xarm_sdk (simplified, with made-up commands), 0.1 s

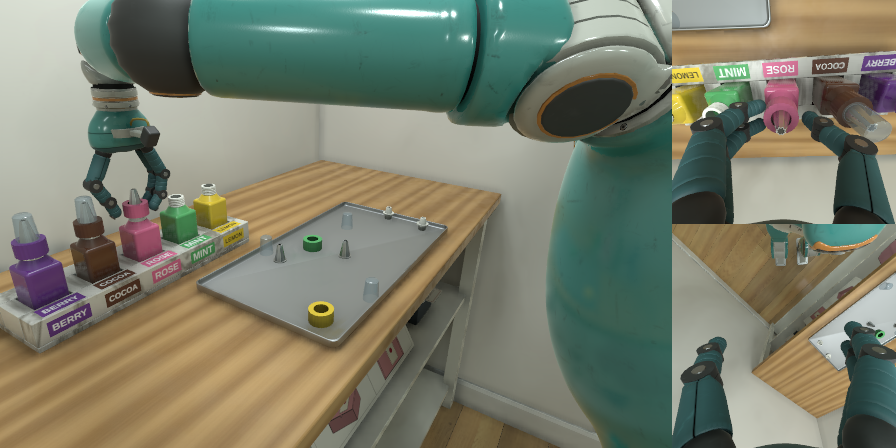R 293 -83 1162, 0 0 -100, 0 100 0, 126, tips 0 -75 146, 12 74 147, -12 74 147. L 444 634 931, 0 0 -100, -58 81 0, 39, tips 0 29 145, 12 -28 147, -12 -28 146. Base. Camera -246 528 1170, 87 -30 -39, -31 -95 3
right.set_servo_cartesian([293.1, -83.4, 1161.8, 180.0, -0.1, 179.9])
right.set_gripper_position(850)
right.move_thumb(0.0, -74.9, 145.6)
right.move_index(11.5, 73.6, 146.7)
right.move_middle(-11.5, 73.6, 146.7)
left.set_servo_cartesian([444.2, 633.9, 931.0, 179.8, 0.2, -144.4])
left.set_gripper_position(266)
left.move_thumb(0.0, 28.8, 145.4)
left.move_index(11.5, -27.8, 147.0)
left.move_middle(-11.5, -27.5, 146.3)
base.move(0.0, 0.0, 0.0)

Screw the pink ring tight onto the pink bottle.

right.set_servo_cartesian([293.0, -83.5, 1161.9, 180.0, -0.1, 179.9])
left.set_servo_cartesian([444.3, 633.8, 931.2, 179.9, 0.2, -144.0])
left.set_gripper_position(269)
left.move_thumb(0.0, 29.0, 145.4)
left.move_index(11.5, -27.5, 146.9)
left.move_middle(-11.5, -27.4, 146.2)
